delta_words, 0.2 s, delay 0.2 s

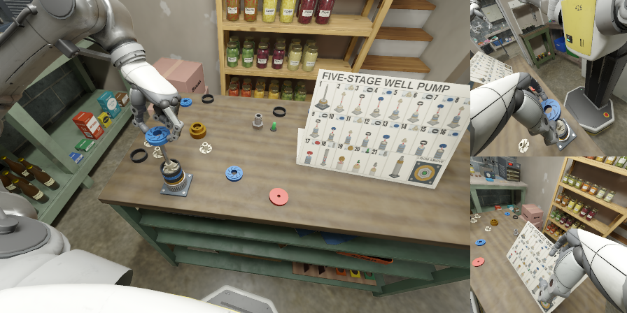R 468 159 315, -28 96 -7, -24 0 97, 38, tips 13 14 127, 17 88 129, 7 47 80, -11 43 71. L -171 309 322, -14 95 -27, -93 -4 35, 31, tips 14 -18 124, 16 -82 124, 7 -49 68, -12 -47 60. Base. Camera 512, 0 76 65, 100 0 0

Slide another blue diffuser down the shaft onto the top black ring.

R right 0 open 1t500500500m500500500r500500499 L left 2 down 22 away 1 cw 1 close 15t500490498i501509498m500500500r500501500
